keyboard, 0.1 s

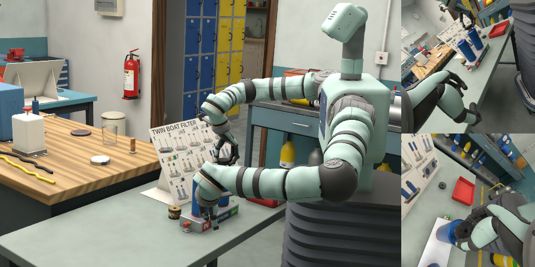R 99 522 1599, -23 97 -10, 88 26 40, 35, tips 12 15 105, 18 63 105, 3 63 105. L 51 573 1201, 17 98 8, 36 1 -93, 21, tips 14 -16 90, 14 -63 92, 5 -36 62. Base. Camera 722, 1 26 97, 100 -4 0

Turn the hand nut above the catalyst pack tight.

R> e12 x18 thumb 1 6 -3 index 0 -4 -1 middle 0 -3 0
